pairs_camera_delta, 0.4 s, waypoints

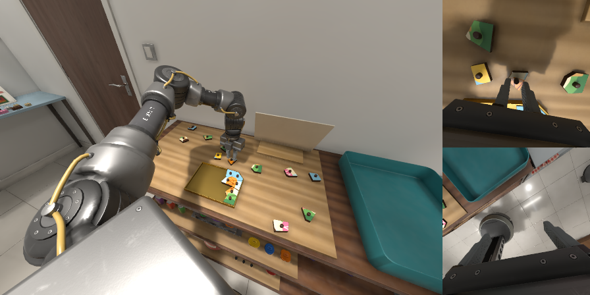R 565 241 93, 0 77 64, 76 41 -50, 110. L 52 47 753, 0 77 64, 85 33 -41, 24. Base. Head 41 39. Camera 566, 0 -77 -64

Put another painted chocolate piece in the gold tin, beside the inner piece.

R: position x=+0 y=+0 z=+0 | L: position x=+1 y=+9 z=+9 rotation rx=+0.0 ry=+0.1 rz=-0.1 | base forward=+0 left=+0 turn_left=+0.0
